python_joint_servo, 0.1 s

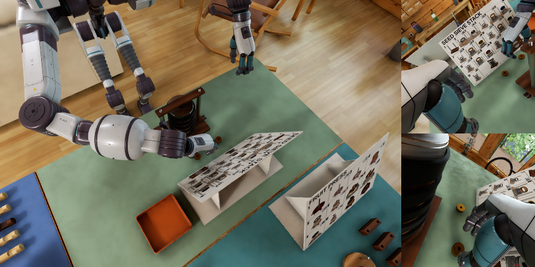R joints 113 20 -76 72 97 -64 -36, 851 89 55, 0 0 -100, 13 99 0, 44, tips 21 26 153, 34 90 155, 9 90 154. L joints 145 81 -94 124 78 -71 39, 652 376 236, 0 0 -100, -100 10 0, 44, tips 21 -25 153, 34 -90 155, 9 -90 154. Torso joints 291. Base. Camera 1147 -133 937, -37 27 -89, 51 86 5
right.servo_j([1.974, 0.353, -1.333, 1.265, 1.689, -1.121, -0.627])
right.gripper.move(0.044)
right.move_thumb(0.021, 0.026, 0.153)
right.move_index(0.034, 0.090, 0.155)
right.move_middle(0.009, 0.090, 0.154)
left.servo_j([2.523, 1.417, -1.643, 2.156, 1.361, -1.244, 0.684])
left.gripper.move(0.044)
left.move_thumb(0.021, -0.025, 0.153)
left.move_index(0.034, -0.090, 0.155)
left.move_middle(0.009, -0.090, 0.154)
torso.move(0.291)
base.move(0.000, 0.000, 0.000)

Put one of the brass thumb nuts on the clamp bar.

right.servo_j([1.950, 0.369, -1.334, 1.284, 1.676, -1.108, -0.629])
left.gripper.move(0.045)
